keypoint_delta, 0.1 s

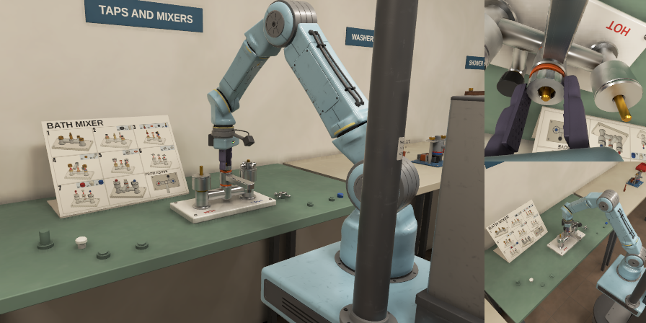R -55 256 1124, 0 100 0, -37 0 -93, 34. Base. Camera 397, 0 21 98, 100 -1 0

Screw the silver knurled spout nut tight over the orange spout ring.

R493500506495500462504500538 B500500500
